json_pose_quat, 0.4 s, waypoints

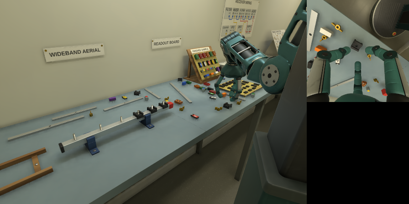R 436 136 60, 0 1 -100, -90 44 0, 43, tips 0 -30 153, 26 15 152, -26 15 153. Base. Camera -344 186 368, 84 34 -44, 37 -93 0
{"arm": {"position": [0.436, 0.136, 0.060], "rotation": [0.001, -0.531, 0.847, 0.003], "gripper": 0.043, "thumb": [0.000, -0.030, 0.153], "index": [0.026, 0.015, 0.152], "middle": [-0.026, 0.015, 0.153]}, "base": [0.000, 0.000, 0.000]}

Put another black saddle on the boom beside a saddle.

{"arm": {"position": [0.442, 0.130, 0.059], "rotation": [0.001, -0.517, 0.856, 0.001], "thumb": [0.000, -0.029, 0.153]}}
